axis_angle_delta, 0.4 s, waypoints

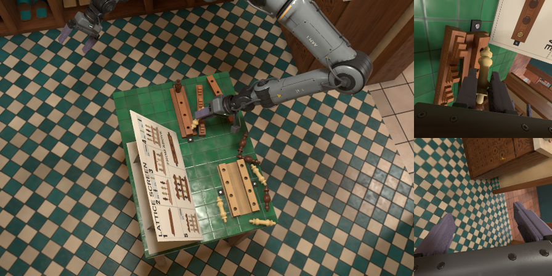R 350 -297 921, 76 -13 -64, 55 -40 73, 94. L 227 251 897, 45 -54 -71, 62 -38 68, 22. Base. Camera 741 594 2156, -34 -20 -92, -66 75 8

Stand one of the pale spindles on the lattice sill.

right position: 0.0 0.0 0.0
left position: -0.9 -6.2 1.7; rotation: -0.46 0.77 0.45 35.7; gripper: 0.0
base: 0.0 0.0 0.0
